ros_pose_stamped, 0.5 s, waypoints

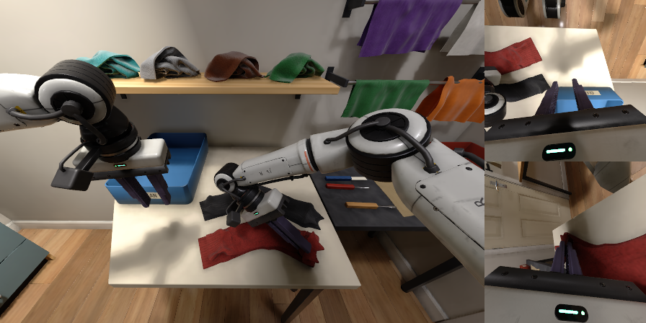R 349 -157 28, -40 -73 -55, 26 48 -84, 5. L 408 206 141, 16 3 -99, -16 99 1, 36. Base. Head 0 38. Camera 157 0 451, 79 0 -61, 0 -100 0
right_pose: {position: {x: 0.3492, y: -0.1571, z: 0.0281}, orientation: {x: -0.218, y: -0.853, z: 0.459, w: 0.119}}
right_gripper: {position: 0.0048}
left_pose: {position: {x: 0.4082, y: 0.2059, z: 0.1409}, orientation: {x: -0.081, y: 0.993, z: 0.010, w: 0.083}}
left_gripper: {position: 0.0363}
base: {forward: 0.0000, left: 0.0000, turn_left: 0.000}
head: {pan: -0.002, tilt: 0.659}

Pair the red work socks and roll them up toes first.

right_pose: {position: {x: 0.3530, y: -0.1514, z: 0.0278}, orientation: {x: -0.221, y: -0.861, z: 0.444, w: 0.113}}
right_gripper: {position: 0.0054}
left_pose: {position: {x: 0.4083, y: 0.2055, z: 0.1408}, orientation: {x: -0.085, y: 0.992, z: 0.010, w: 0.088}}
